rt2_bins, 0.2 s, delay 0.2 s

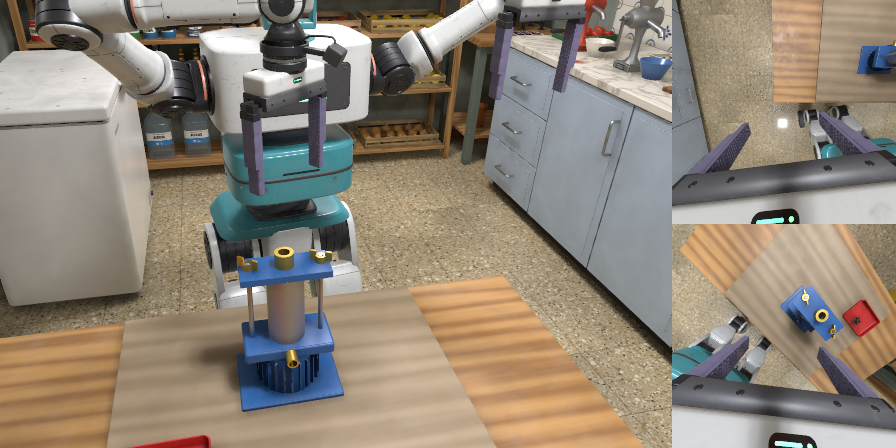R 385 -103 354, 1 0 -100, 51 -86 1, 128. L 379 347 448, 0 0 -100, 0 -100 0, 128. Base. Camera 1165 -334 732, -80 32 -50, 36 93 2

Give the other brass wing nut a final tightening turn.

0 128 128 128 128 128 128 0 128 128 128 128 128 128 0 128 128 128
